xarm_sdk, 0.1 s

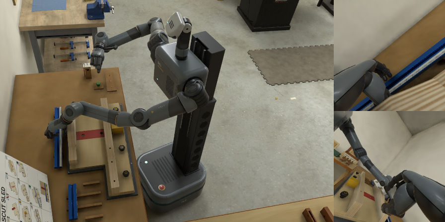R 372 -348 208, 39 55 -74, 42 61 67, 20, tips 17 21 124, 26 71 125, 6 44 75, -13 40 67. L 699 -135 29, 1 -1 -100, -95 30 -1, 52, tips 17 -13 124, 27 -81 125, 6 -81 125, -13 -40 67. Base. Camera 848 1089 1454, -39 -57 -72, -87 49 8
right.set_servo_cartesian([372.5, -347.7, 208.3, 137.8, 0.3, 145.4])
right.set_gripper_position(178)
right.move_thumb(16.6, 20.9, 123.7)
right.move_index(25.7, 71.1, 125.0)
right.move_middle(5.6, 43.9, 74.7)
right.move_ring(-13.1, 40.4, 66.6)
left.set_servo_cartesian([699.3, -134.6, 29.0, -179.4, -0.2, -107.7])
left.set_gripper_position(458)
left.move_thumb(16.9, -12.7, 123.9)
left.move_index(26.7, -80.9, 124.6)
left.move_middle(5.6, -80.9, 124.8)
left.move_ring(-13.1, -40.1, 67.0)
base.move(0.0, 0.0, 0.0)

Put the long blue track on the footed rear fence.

right.set_servo_cartesian([372.5, -347.4, 208.5, 137.8, 0.3, 145.4])
right.set_gripper_position(181)
right.move_thumb(16.8, 20.9, 123.7)
right.move_index(25.6, 71.2, 125.0)
right.move_middle(5.6, 44.0, 74.0)
right.move_ring(-13.4, 40.8, 66.2)
left.set_servo_cartesian([699.2, -134.4, 29.1, -179.4, -0.2, -107.6])
left.set_gripper_position(440)
left.move_thumb(16.9, -15.7, 123.9)
left.move_index(26.1, -78.0, 124.6)
left.move_middle(5.6, -77.9, 124.8)
left.move_ring(-13.1, -40.1, 67.2)
